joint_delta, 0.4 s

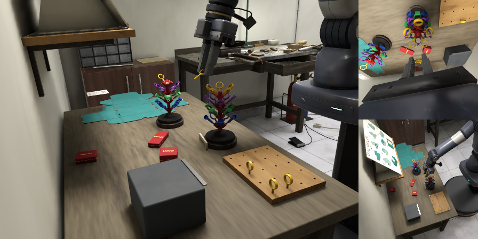R joints 4 27 91 -1 44 -5, 545 -40 1013, 29 -4 -96, -1 100 -4, 21. Torso joints 521. Base. Camera 918 552 1151, -41 -84 -36, -89 46 -6

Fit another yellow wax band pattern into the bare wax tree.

R575573374515630895499
